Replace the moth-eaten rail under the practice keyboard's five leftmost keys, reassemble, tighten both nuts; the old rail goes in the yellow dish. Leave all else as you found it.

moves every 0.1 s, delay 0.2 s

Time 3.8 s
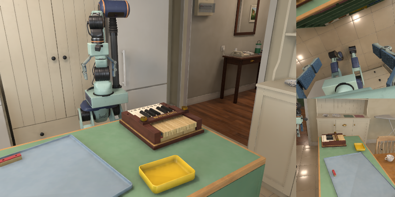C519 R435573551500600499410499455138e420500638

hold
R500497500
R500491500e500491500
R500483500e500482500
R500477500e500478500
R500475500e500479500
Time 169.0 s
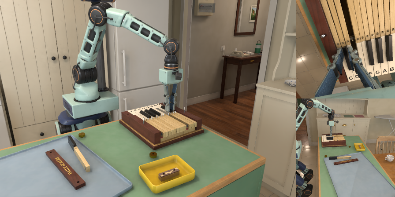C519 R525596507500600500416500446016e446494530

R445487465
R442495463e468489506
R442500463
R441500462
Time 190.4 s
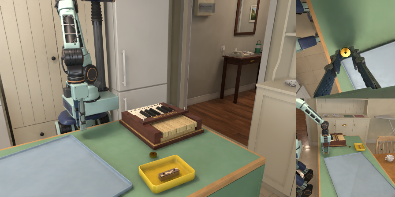C519 R429601472500600499562499421026e407482543

R555476513500467500500
R561484515500466500500
R564492515501466500500
R564497515501466499500
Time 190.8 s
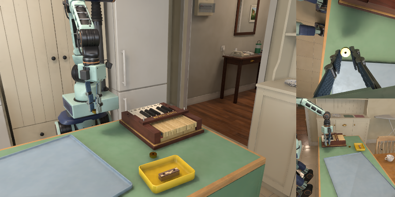C519 R451584477499600499593500464026e413481549

R564500515501466499500e501510462
R564500515500466499500e506514457
R566500514500466498500
R566500515500466498500
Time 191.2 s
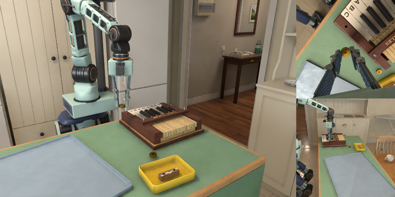C519 R478583484499600500599501514026e414485533

R565500516500466499500
R564500516500466499500
R565500515500466499500
R564501515500466499500
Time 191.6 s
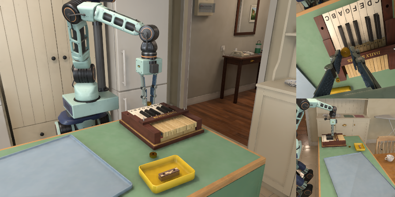C519 R503583490499600500583501556026e423492519

R559503514500469499500
R551505512500473499500
R536507508500480499500
R521509505500488499500
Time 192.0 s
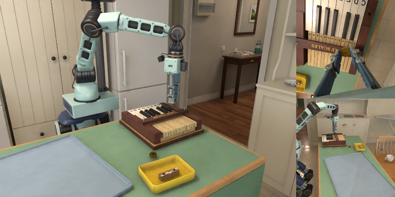C519 R531583497499600500546500589026e445506509

R508507502500494499500
R502504500
R500502499500500499500
hold
